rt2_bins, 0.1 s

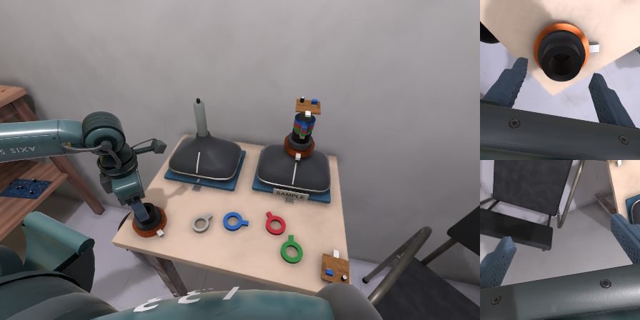R 397 -316 473, 0 0 -100, 0 100 0, 110. L 300 377 90, 0 0 -100, -63 -78 0, 72. Base. Head 23 44. Camera 105 32 538, 66 28 -69, 39 -92 0

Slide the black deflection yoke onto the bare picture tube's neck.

0 128 128 128 128 128 128 0 128 128 123 128 128 128 88 128 128 128 128 128
